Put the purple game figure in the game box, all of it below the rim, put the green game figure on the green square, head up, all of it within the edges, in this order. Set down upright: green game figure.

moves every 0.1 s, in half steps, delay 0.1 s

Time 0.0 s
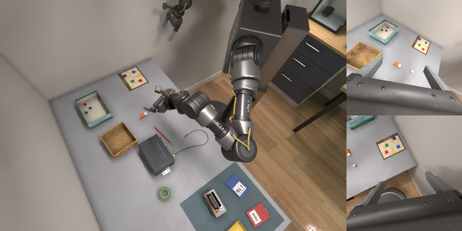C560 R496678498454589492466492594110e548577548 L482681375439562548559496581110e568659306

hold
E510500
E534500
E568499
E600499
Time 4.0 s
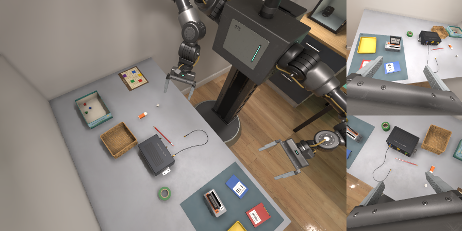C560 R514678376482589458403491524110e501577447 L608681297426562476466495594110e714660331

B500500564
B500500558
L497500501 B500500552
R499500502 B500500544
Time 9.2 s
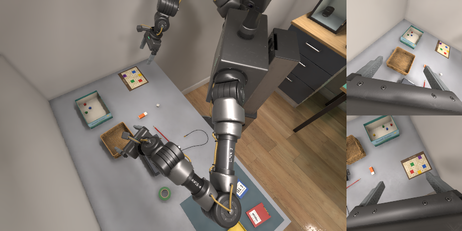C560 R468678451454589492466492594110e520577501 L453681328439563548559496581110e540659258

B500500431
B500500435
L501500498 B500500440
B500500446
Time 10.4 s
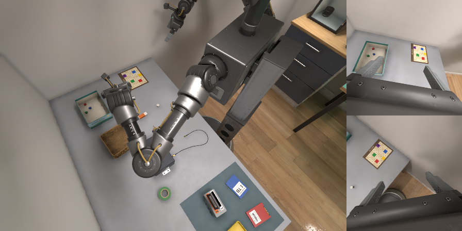C560 R499678499455589512509492599110e566577522 L433681393465563570588496548110e482659294

hold
L501500498
hold
hold
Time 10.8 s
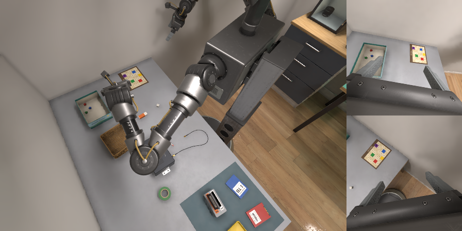C560 R500678500455589512511492599110e568577522 L433681395466563570588496547110e480659295

hold
L499522515504494489495
L497546531509490478489
L499564549509488469500
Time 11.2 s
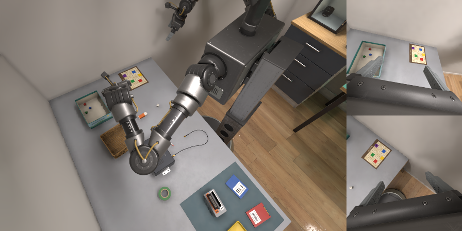C560 R500677499455589513511491599110e568577522 L433684397467563571587490549110e480659295

L501568560510488468486
L504560563509490471500e448432523
L508546559507494477500e437388532
L508538552503496480495e419336557
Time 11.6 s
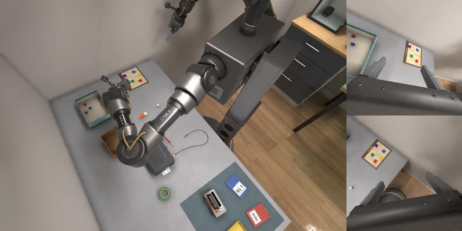C560 R499678499455589513511491599110e568577522 L433697409476564572579470553093e472652299

L508534557503496482500e407328604
L511532573503498482500e407366638
L516532587503500482495e420428643
L518522599502502484500
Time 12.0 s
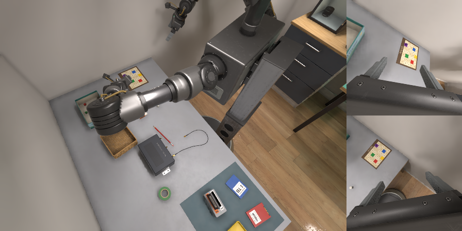C560 R500678499455589513511491599110e568577522 L435704422483566573573459555083e455620318

L518514610501504487494
L521504615497504490500
L519500612491504495495
L515498613487504501500
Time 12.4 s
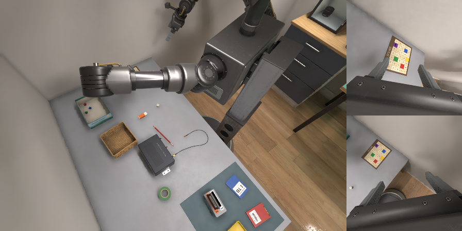C560 R499678499455589513511491599110e568577522 L439707443490568572570453554072e443614346

L507500605480504507494
L494502588473502515500e511458641
L482512559467498520495e515474617
L478522524470496516500e510498576
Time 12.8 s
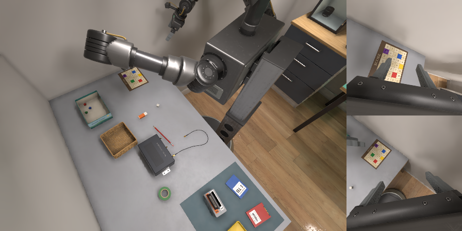C560 R500678500455589512511492599110e568577522 L439707463487578561574467559061e442606376

L485520501481498510500e502508533
hold
hold
hold
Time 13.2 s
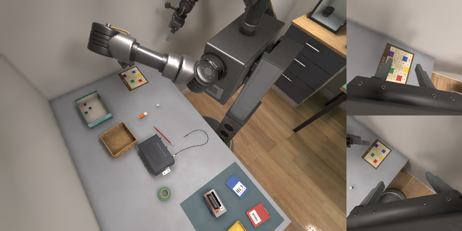C560 R499678499455589513511491599110e568577522 L436711464481584551575479563061e443606385

hold
hold
hold
L499478487507500503500
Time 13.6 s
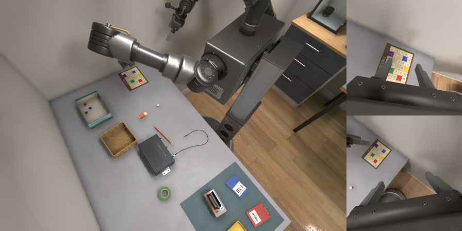C560 R500678500455589512511492599110e568577522 L436710464481584551575479563061e443606385

L495454473515500506500
L495432457524500511500
L496418449529500513500
L495410445532500512500
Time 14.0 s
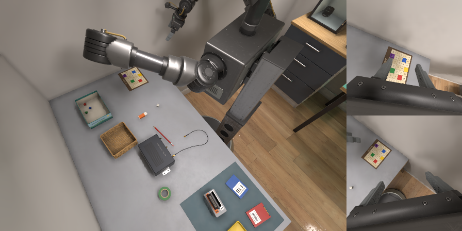C560 R500678500455589512511492599110e568577522 L435700458476576561576476560061e443604374

L493406444534502513500
L493404446535502515500
L492404443535500515500
L492402441533500515500e547564349
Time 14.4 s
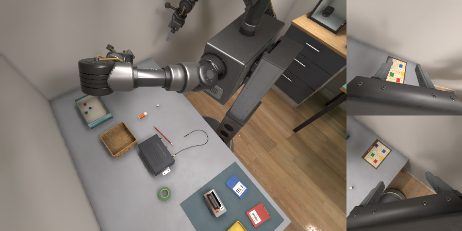C560 R500678500455589512511492599110e568577522 L434681447470557577579470553061e446606343

L494402442533502515500
L494402442535502515500
L493404444535500515500
L492410448532500512500
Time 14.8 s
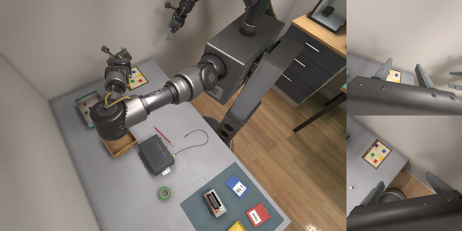C560 R500677499455589512511492599110e568577522 L433661435466534588583467545061e457621314

L494418453530500511500
L495432462524500511500
L496444466520500510500e536566477
L497456475516500508500e527544487
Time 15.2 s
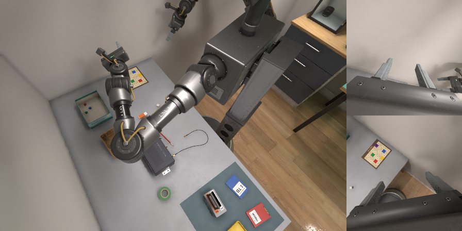C560 R500677499455589512511492599110e568577522 L432645425464514592586466539061e469643301

L497466480513500505500e521532489
L500480489
hold
hold
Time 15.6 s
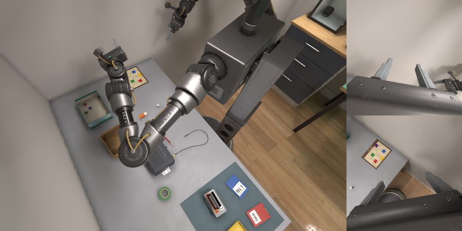C560 R500677499455589512511492599110e568577522 L431640422463506593587466536061e473650298

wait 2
L500500500
Le499516504
Le498536510
Le496544516
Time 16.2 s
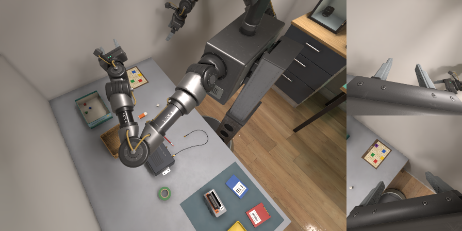C560 R500678499455589512511491599110e568577522 L431640422463506593587466537061e473651298

Le497550518
Le496552522
Le496558528
Le494558532
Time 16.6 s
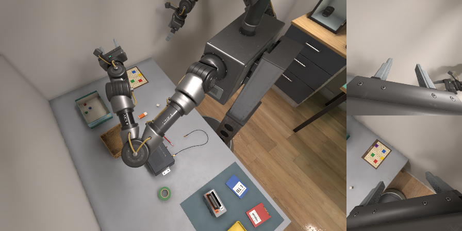C560 R500678499455589513511491599110e568577522 L431640422463506593587466536061e472661302

Le492556538
Le491556541
Le491550541
hold
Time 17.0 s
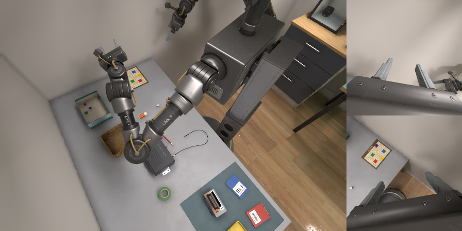C560 R500678499455589513511491599110e568577522 L431640422463506593587466536061e471673310

hold
hold
L498526512491498496497
L495554524481498493495
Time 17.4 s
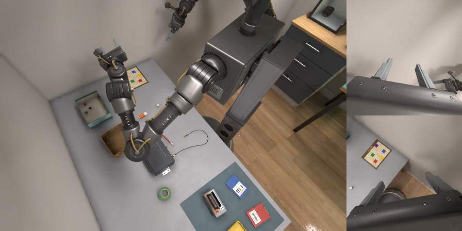C560 R500677499455589513511491599110e568577522 L431640422463507593587466537061e470676313

L493576536472498489500
L493590542466498487500e459450519
L494596545463496486500e450458537
L496600545463496486500
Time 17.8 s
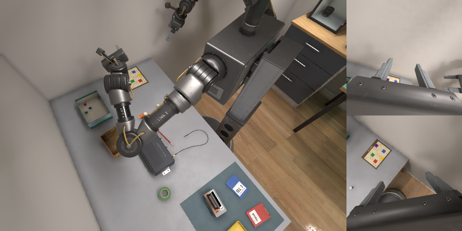C560 R500678499455589513511491599110e568577522 L430656430463528589583468545056e464669315

L496598545462496488496
L496600545459496489494
L497598546461496490500e453504602
L499600549461496490500e455490596
